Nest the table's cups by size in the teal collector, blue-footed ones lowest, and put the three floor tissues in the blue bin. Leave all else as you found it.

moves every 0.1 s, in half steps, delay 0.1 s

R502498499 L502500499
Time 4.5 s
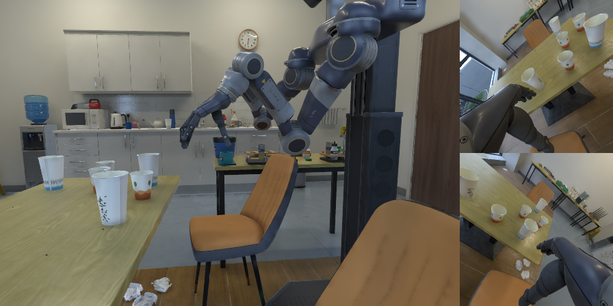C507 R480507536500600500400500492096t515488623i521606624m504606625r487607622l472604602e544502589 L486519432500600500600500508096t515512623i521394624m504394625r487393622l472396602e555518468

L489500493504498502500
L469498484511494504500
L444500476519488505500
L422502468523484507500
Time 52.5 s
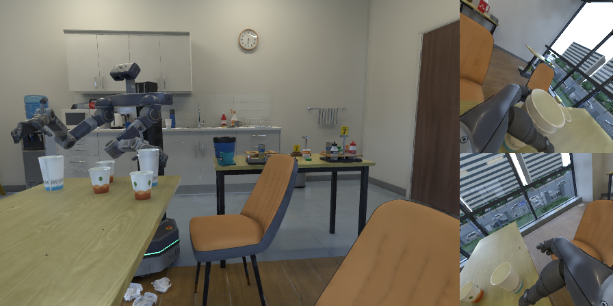C507 R284518540569552450441501419096t515488623i521606624m504606625r487607622l472604602e247531654 L417542521497525403400500503096t515512623i521394624m504394625r488393622l472396602e336542624

Lt500493502i500512502m500507500r500507500l501505503
L501500502t500488502i500515502m500512500r500512500l501509505
Lt500489501i500508501m500512500r500511500
Lt500496500i500503500m500505500r500504500l500503502
Lt499498500i500502500m500504500r500504500l500503501
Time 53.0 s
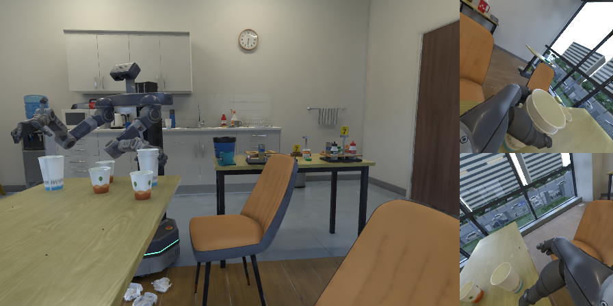C507 R284518540569552450441501419096t515488623i521606624m504606625r487607622l472604602e247531654 L417543521497525403400500503081t515501625i521406626m504406625r488405622l472404607e336542624

Lt499500500i500499500m500501500
Lt500494501i500501500m500502500
Lt500491501i500503500m500502500r500504500l499501500
hold
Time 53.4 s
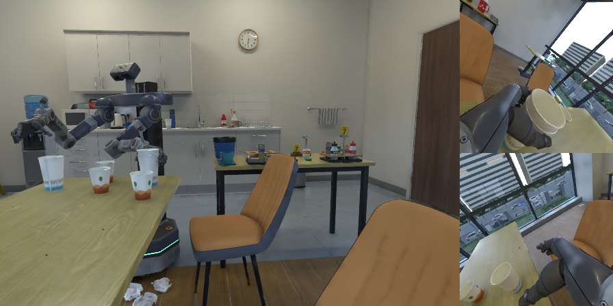C507 R284518540569552450441501419096t515488623i521606624m504606625r487607622l472604602e247531654 L417543521497525403400500503077t515499625i521407626m504407625r488409622l473411609e336542624

L500494503
L500476503i500504501m500503500r500501500
L494454502500502500500l500497499
L479434499500506500500
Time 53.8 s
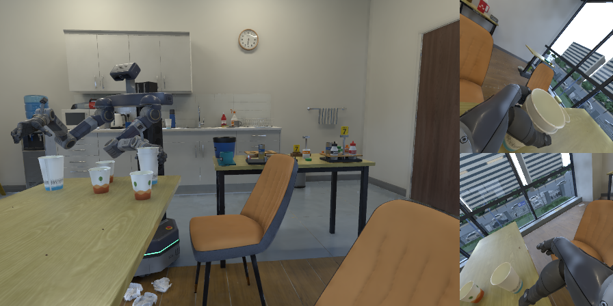C507 R284518540569552450441501419096t515488623i521606624m504606625r487607622l472604602e247531654 L416538521496525403400500504077t515499625i521407626m504407625r488409622l473412610e335540623

L458422496500510500500
L437426495500516500500
L424436492500520500500
L417442490500522500500
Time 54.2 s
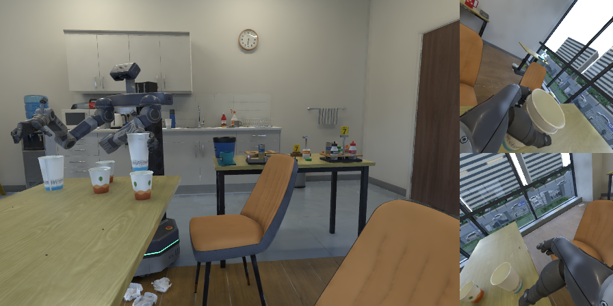C507 R284518540569552450441501419096t515488623i521606624m504606625r487607622l472604602e247531654 L403523519485526404401500515077t515499625i521407626m504408625r488409622l473411609e329534622

L417444490500522500500
L416446491500522500500
L414448490500524500500
L412454489500524500500
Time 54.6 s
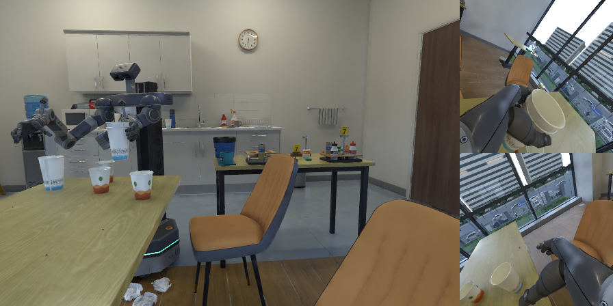C507 R284518540569552450441501419096t515488623i521606624m504606625r487607622l472604602e247531654 L384511517469526408405500532077t515499625i521407626m504408625r488409622l473411609e324529624

L409460489500524500500
L406466489500526500500
L405474487500528500500
L405482487498528501500
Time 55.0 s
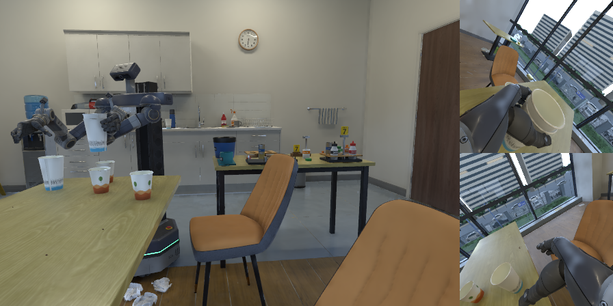C507 R284518540569552450441501419096t515488623i521606624m504606625r487607622l472604602e247531654 L360503513450526417414500552077t515499625i521407626m504408625r488409622l473411609e321525626

L403490488498530501500
L403498491500530500500
L404504490500530500500
L406510489500530500500
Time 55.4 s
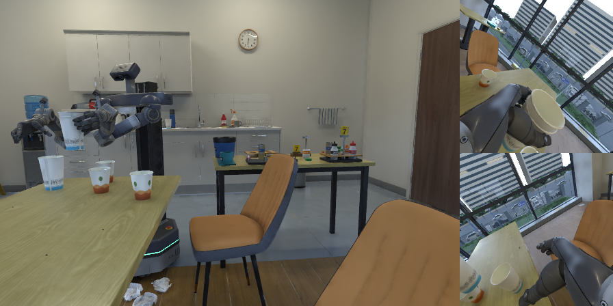C507 R284518540569552450441501419096t515488623i521606624m504606625r487607622l472604602e247531654 L340503511435526429426499568077t515499625i521407626m504408625r488409622l473411609e320526627

L413512491500528500500
L432510493500520500500
L456506497498514501500
L479504499
